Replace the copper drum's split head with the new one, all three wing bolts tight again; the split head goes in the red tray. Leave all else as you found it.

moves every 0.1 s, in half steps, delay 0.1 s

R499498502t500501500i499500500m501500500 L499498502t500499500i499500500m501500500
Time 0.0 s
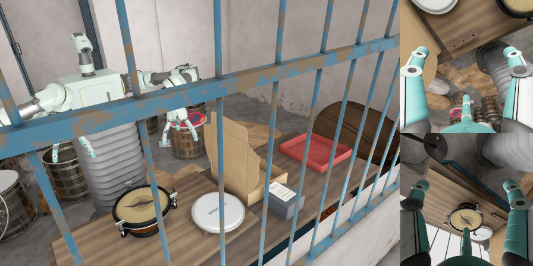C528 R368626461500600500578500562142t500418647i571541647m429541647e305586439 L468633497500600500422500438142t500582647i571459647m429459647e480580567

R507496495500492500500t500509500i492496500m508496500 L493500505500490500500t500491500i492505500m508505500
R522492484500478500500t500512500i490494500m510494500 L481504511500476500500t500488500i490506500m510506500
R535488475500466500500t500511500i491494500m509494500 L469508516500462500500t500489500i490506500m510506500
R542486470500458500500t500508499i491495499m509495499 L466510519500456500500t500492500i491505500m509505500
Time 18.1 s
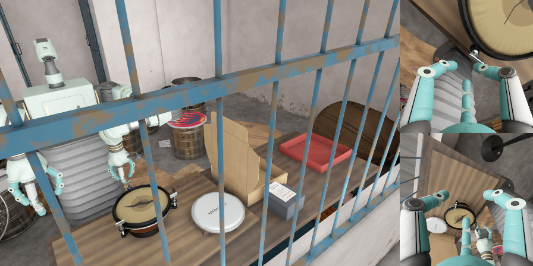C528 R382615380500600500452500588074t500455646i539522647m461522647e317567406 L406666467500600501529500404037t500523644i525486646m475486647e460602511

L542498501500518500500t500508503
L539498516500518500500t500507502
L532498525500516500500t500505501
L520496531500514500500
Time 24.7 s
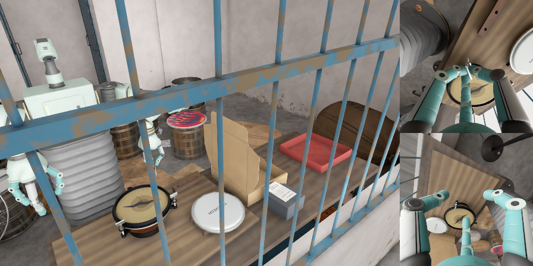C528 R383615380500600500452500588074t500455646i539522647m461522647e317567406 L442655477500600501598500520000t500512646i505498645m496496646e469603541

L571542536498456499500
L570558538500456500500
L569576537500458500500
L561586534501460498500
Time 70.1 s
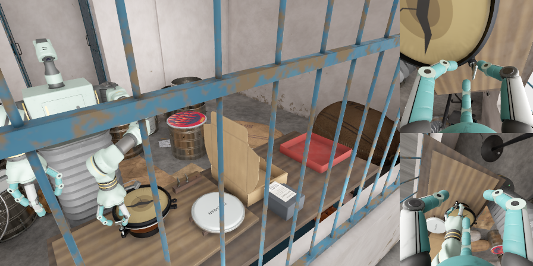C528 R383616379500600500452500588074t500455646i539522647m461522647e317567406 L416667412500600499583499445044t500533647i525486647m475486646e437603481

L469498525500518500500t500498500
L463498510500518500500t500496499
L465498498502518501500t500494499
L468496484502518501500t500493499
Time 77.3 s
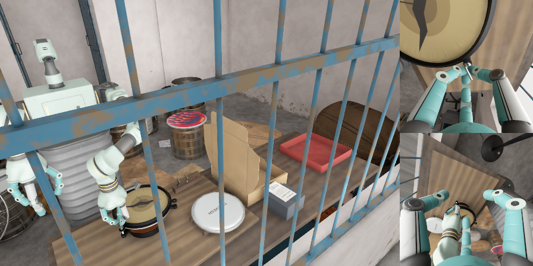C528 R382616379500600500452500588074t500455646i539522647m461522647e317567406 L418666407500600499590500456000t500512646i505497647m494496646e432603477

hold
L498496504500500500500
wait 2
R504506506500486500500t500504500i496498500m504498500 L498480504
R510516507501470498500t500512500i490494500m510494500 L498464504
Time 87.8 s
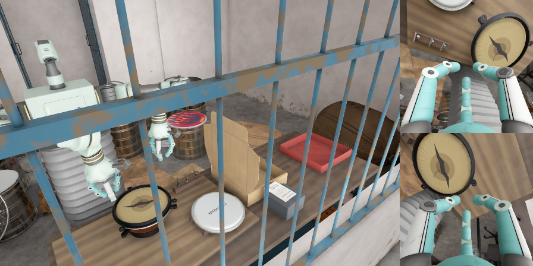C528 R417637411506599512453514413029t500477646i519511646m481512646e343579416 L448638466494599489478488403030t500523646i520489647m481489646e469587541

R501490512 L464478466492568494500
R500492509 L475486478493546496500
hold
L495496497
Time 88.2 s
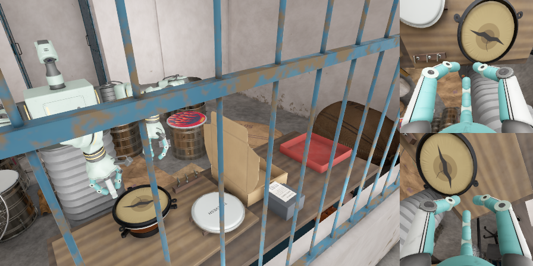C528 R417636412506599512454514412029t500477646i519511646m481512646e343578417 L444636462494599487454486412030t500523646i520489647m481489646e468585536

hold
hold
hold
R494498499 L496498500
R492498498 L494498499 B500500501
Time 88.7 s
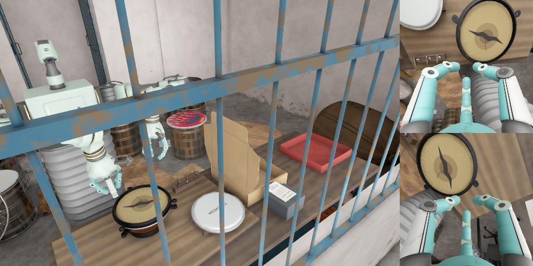C528 R417636412506599512454514412029t500477646i519511646m481512646e343578417 L444636462493599487454485412030t500523646i520489647m481489646e468586536

R489498499 L492498498 B501500502
R487498498501502498500 L489496495501502498500 B501501504
R484498496 L488496492 B502501505
R480498494500504500500 L487496491500504500500 B502502506
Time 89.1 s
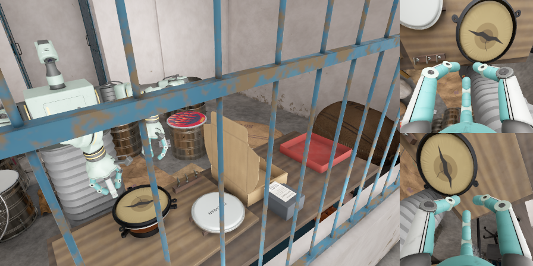C528 R417636412507599512454514412029t500477646i519511646m481512646e343578416 L444636462494599487454486412030t500523646i520489647m481489646e468585536

R477498493500504500500 L485498490 B502502507
R473498491500504500500 L480498487500504500500 B502502508
R471496492500504500500 L478498486500504500500 B503502509
R465496489500504500500 L475496483500506500500 B503502511
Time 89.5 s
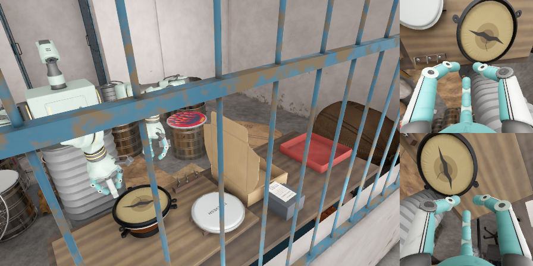C528 R418636412506599512454514412029t500477646i519511646m481512646e343578413 L444636462494599487454486412030t500523646i520489647m481489646e469585536

R463498485500506500500 L474496480500506500500 B503502512
R460498486500506500500 L472496479500506500500 B504503513
R456496484500506500500 L468496479500506500500 B505503513
R455498484500508500500 L469498477500506500500 B505503515
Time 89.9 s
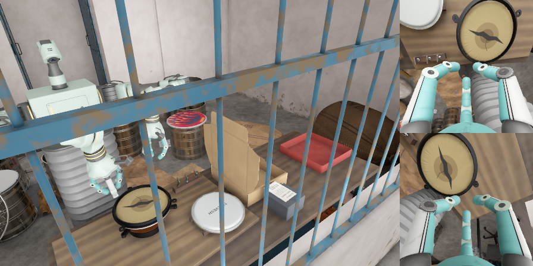C528 R418636412506599512454514412029t500477646i519511646m481512646e343578409 L444636462493599488454486412030t500523646i520489647m481489646e470585536

R453498483500508500500 L468498475500508500500 B504503516
R448498483500508500500 L464496473500508500500 B505504517
R446496482500508500500 L461496471500510500500 B505504517
R443498480500510500500 L459498470500510500500 B506504519
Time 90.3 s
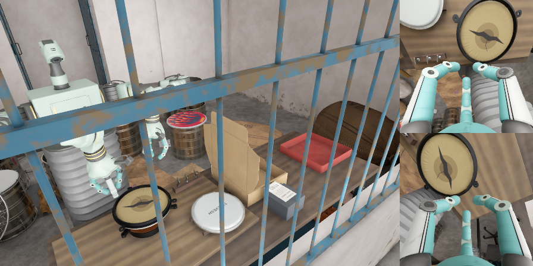C528 R418636412506599512454514412029t500477646i519511646m481512646e343577404 L444636462493599488454486412030t500523646i520489647m481489646e470585536

R442500477500510500500 L458498467500510500500 B506504520
R438498475500510500500 L458498467500510500500 B506505520
R438498475500510500500 L456498467500510500500 B506505521
R436496476500510500500 L454498467500510500500 B506505522
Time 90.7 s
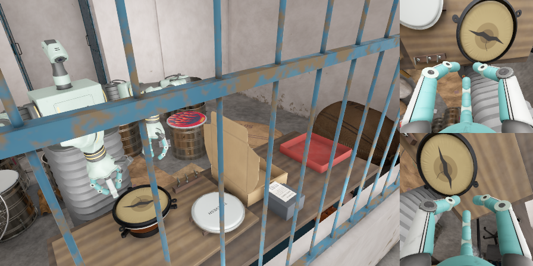C528 R417636412507599512454514412029t500477646i519511646m481512646e343577399 L444636462493599488454486412030t500523646i520489647m481489646e471584535

R433496477500510500500 L452496467498510499500 B507505523
R430498474500512500500 L451496464498512499500 B507505523
R430498474500512500500 L452498462500512500500 B507505523
R429498473502512501500 L451498459500512500500 B507505524
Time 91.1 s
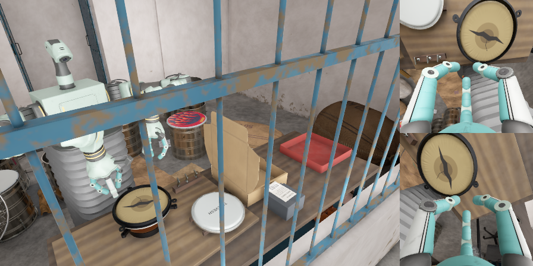C528 R417636412507599512454514412029t500477646i519511646m481512646e343578394 L444636462494599488454486412030t500523646i520489647m481489646e472584535

R426496473502512501500e436512476 L448498460500512500500 B508506525
R426498473500512500500 L448498460500512500500 B508506525
R426498473500512500500 L448498460500512500500 B508506525
R426498473500512500500 L448498460500512500500 B507506526
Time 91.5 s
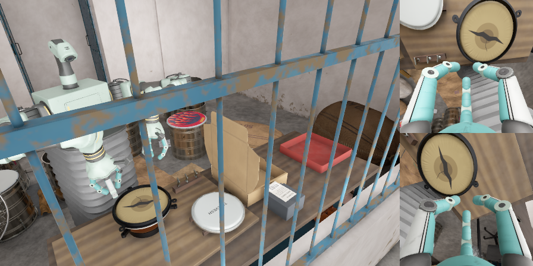C528 R417636412507599512454514412029t500477646i519511646m481512646e344579389 L444636462494599488454486412030t500523646i520489647m481489646e472583535

R422496472499514502500 L446498461498514499500 B507506526
R422496472499514502500 L444496460498514499500 B508506526
R422496472499514502500 L444496460498514499500 B508506526
R424498473500512500500 L445498458500512500500 B508506527
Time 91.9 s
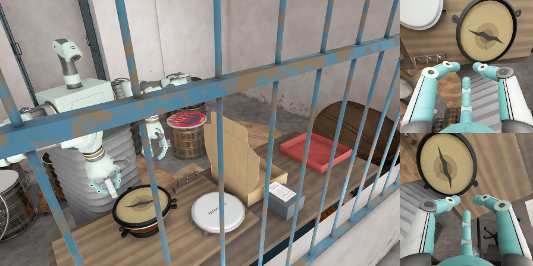C528 R417636412507599512454514413029t500477646i519511646m481512646e345580386 L444636462494599488454486412030t500523646i520489647m481489646e472583535

R424498473500512500500 L447498459499512502500 B508506527
R421498473500512500500 L446498461499512502500 B508506527
R422498472500514500500 L447498459500514500500 B508506526
R421498473500514500500 L447498459500514500500 B508506526
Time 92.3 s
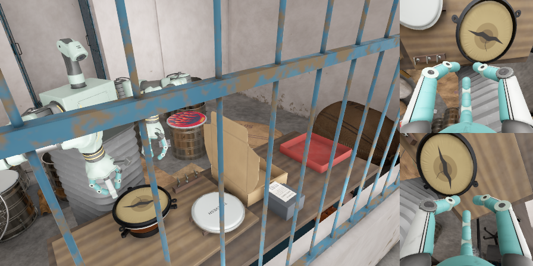C528 R417636412507599512454514412029t500477646i519511646m481512646e346582383 L444636462493599488454486412030t500523646i520489647m481489646e472582535

R423496474500514500500 L447496459500514500500 B508506526
R424498473499512502500 L446498461500512500500 B507506526
R426496473499512502500 L448498462498512499500 B507505526
R426496473499512502500 L447498464498512499500 B508505525
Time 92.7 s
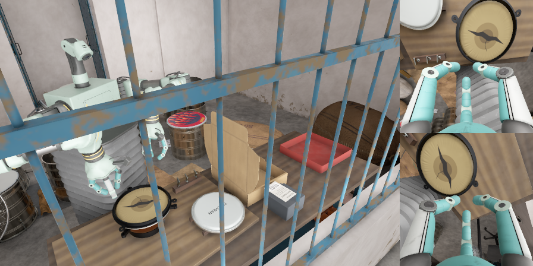C528 R417636411507599512454514413029t500477646i519511646m481512646e346584382 L444636462494599488454487412030t500523646i520489647m481489646e471582535

R428496474500512500500 L448496462498512499500 B508505525
R428498474500512500500 L450496461499512502500 B507506524
R431498476500512500500 L451498464499512502500 B507506524
R430496478500512500500 L450498466500512500500 B507505524
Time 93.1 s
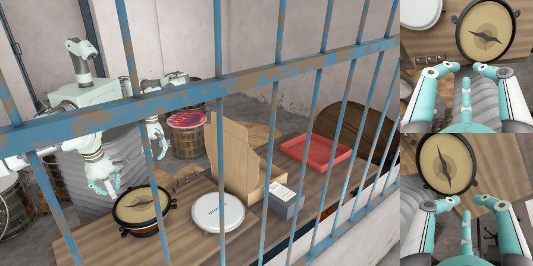C528 R416636411507599512453514413029t500477646i519511646m481512646e346587382 L444636461493599488454486412030t500523646i520489647m481489646e470581535

R433496477499512502500 L452498467500512500500 B507505523
R434498475499510502500 L455498466500512500500 B507505522
R436498476500510500500 L455498466500510500500 B507505521
R438498480500510500500 L457496469498510499500 B506504521
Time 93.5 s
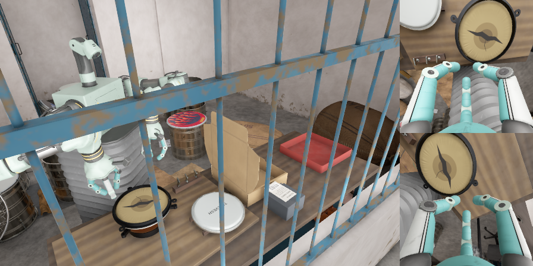C528 R416636411507599512453514413029t500477646i519511646m481512646e347591383 L443636461493599488453486413030t500523646i520489647m481489646e469581535

R440498481500510500500 L457496469498510499500 B506504520
R442496482500510500500 L458496472498510499500 B505504519
R446496482500508500500 L460498473500508500500 B505504518
R448496483499508502500 L464498475500508500500 B505504517
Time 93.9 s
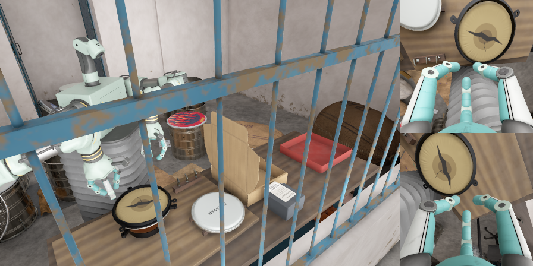C528 R416636411507599513453514413029t500477646i519511646m481512646e346595384 L443636461494599488453486413030t500523646i520489647m481489646e467581536

R452498484499508502500 L465498476500508500500 B505504516
R456498484500508500500 L469498477500508500500 B505504515
R458498485500508500500e461522511 L470498480500508500500 B505503515
R460496486500506500500e461524510 L472496481500506500500 B504503514
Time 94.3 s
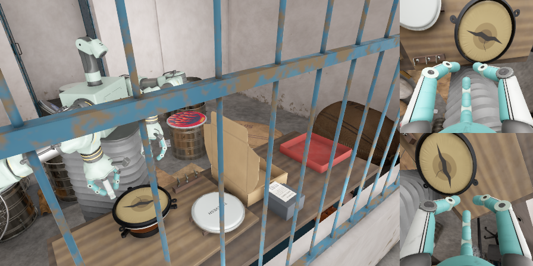C528 R416636411507599512453514413029t500477646i519511646m481512646e347598386 L443636461494599488453487413030t500523646i520489647m481489646e467580536

R462496487500506500500 L473498482500506500500 B503503512
R464496491500506500500 L474496485500506500500 B503503511
R466496492 L475496487 B503502510
R472498493499504502500 L480496487498504499500 B503502509
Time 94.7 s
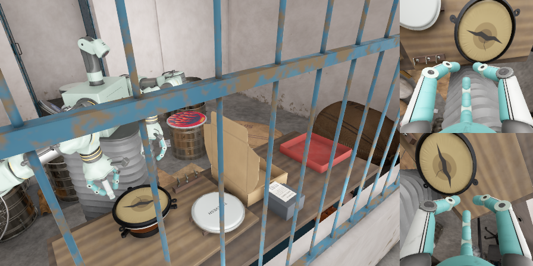C528 R415636411507599513453514413029t500477646i519511646m481512646e347602388 L443636461494599488453487413030t500523646i520489647m481489646e465580536

R477498493499504502500 L483498489497504501500 B502501508
R480498494500504500500 L485498490 B502501506
R482496495 L488498494500504500500 B502501505
R484498496500502500500 L487498495 B502501504
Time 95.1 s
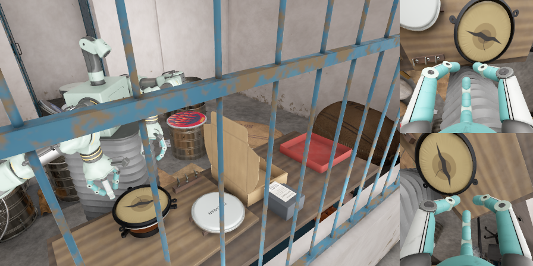C528 R415636411507599513453514413029t500477646i519511646m481512646e347603389 L443636460493599488453486413030t500523646i520489647m481489646e465580536

R489496499
L496498500 B500500502
R495496502
hold
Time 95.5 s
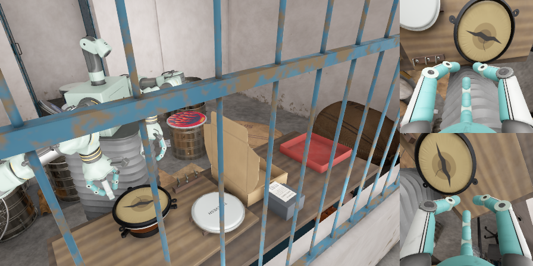C528 R415636411507599512453514413029t500477646i519511646m481512646e347603389 L443636460494599488453486413030t500523646i520489647m481489646e465580536

L496496503
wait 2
R498500504 L498500504
R498508504e500512500 L499510502e497514496
R496524503e500528500 L499526502e497530496
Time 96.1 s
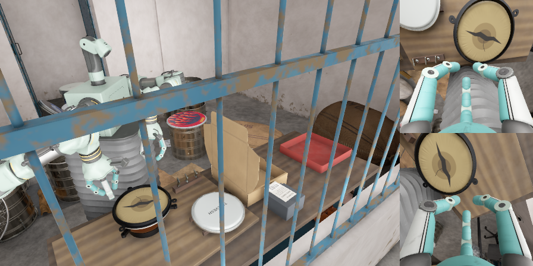C528 R415636411506599512453514413029t500477646i519511646m481512646e347603389 L442636460494599488453486413030t500523646i520489647m481489646e465580536

R497542501e500546500 L498544504e497548496
R499556502e500558500 L498558504e497560496
R499568502e497562501 L498566504e500566496
R498560504e499556502 L499560502e498562495
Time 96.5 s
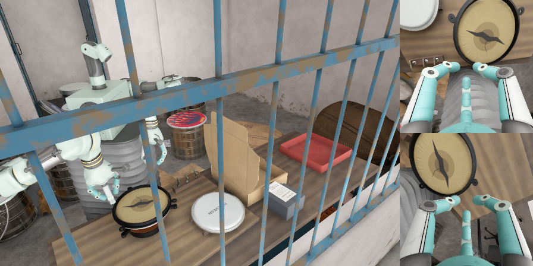C528 R415644411506599512453514413029t500477646i519511646m481512646e347612389 L442644460494599488453486413030t500523646i520489647m481489646e465589536

R498554504e499552502 L498554504e498556495
R498542504e503546499 L496544503e497548496
R498544504e503548499 L496544503e497548496
R499544502e503548499 L496544503e497550496
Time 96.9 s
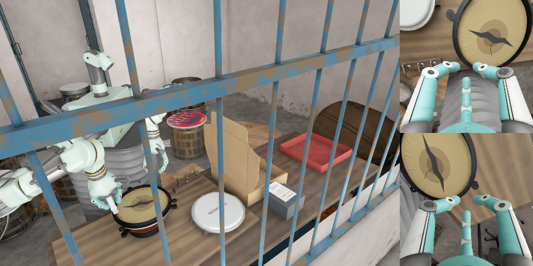C528 R415655411507599512453514413029t500477646i519511646m481512646e347621389 L442655460494599488453486413030t500523646i520489647m481489646e465598536

R499548502e501550498 L499548502e497552496
R499540502e504550497 L499542502e497550496
R497528501e505542498 L499528502e497536496
hold
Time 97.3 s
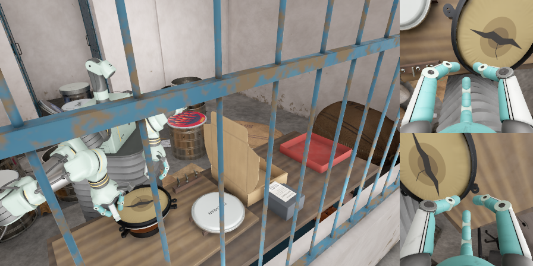C528 R415663411506599512453514413029t500477646i519511646m481512646e347629389 L443662460494599488453486413030t500523646i520489647m481489646e465607536

hold
R498498504
hold
hold
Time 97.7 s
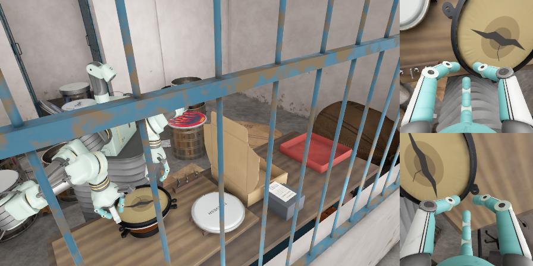C528 R415663411506599512453514413029t500477646i519511646m481512646e347630389 L443663460494599488453486413030t500523646i520489647m481489646e465607536

hold
R504510505 L501512507
R512520506500498500500 L504524509500498500500
R514530507 L505534512
R512534506 L504536509
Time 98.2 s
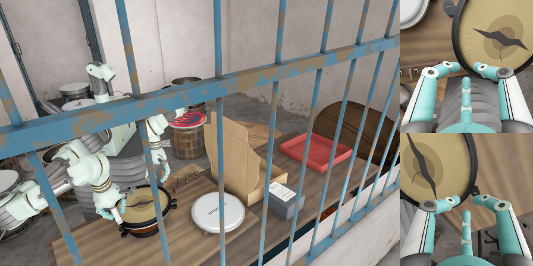C528 R416666411506599512454514413029t500477646i519511646m481512646e348630389 L443666461494599488453486413030t500523646i520489647m481489646e466609536

R506534505 L504534506
R501530503 L500530504
R498518504 L498520504
hold
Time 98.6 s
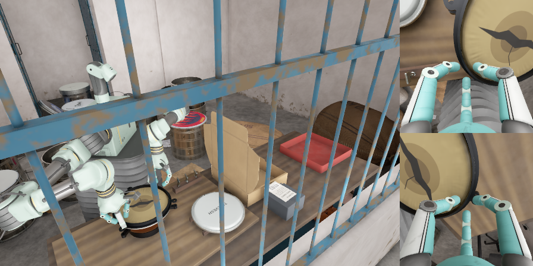C528 R417671412506599513454514413029t500477646i519511646m481512646e348631389 L444672462494599488453486413030t500523646i520489647m481489646e466613537

R498500504
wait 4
R500496504 L499498506
R502496505
L499500506
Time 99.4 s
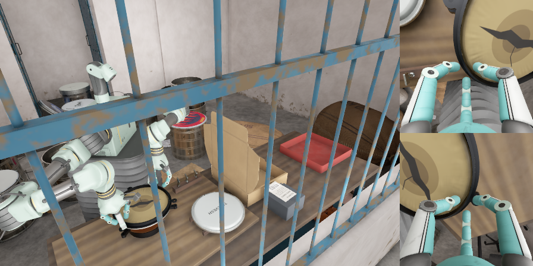C528 R418672412506599513454514413029t500477646i519511646m481512646e348631389 L444672462494599488453486413030t500523646i520489647m481489646e467613537

hold
R499498502
hold
hold
R499500502t500504500i497498500m503498500 Lt500496500i496503500m504502500
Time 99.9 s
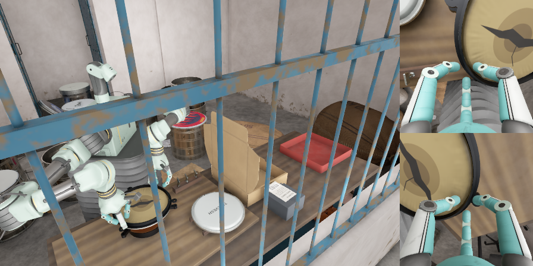C528 R418672412506599513454514413029t500477646i519511646m481512646e348631389 L444672462494599488453486413029t500523646i520489647m481489646e467613537

R498502504 L499502502
R498504504t500504500i497498500m503498500 L499504502t500496500i495503500m504502500
Rt500504500i496498500m504498500 Lt500496500i495503500m504502500
R497502501t500504500i496498500m504498500 L496504503t500496500i495502500m504502500
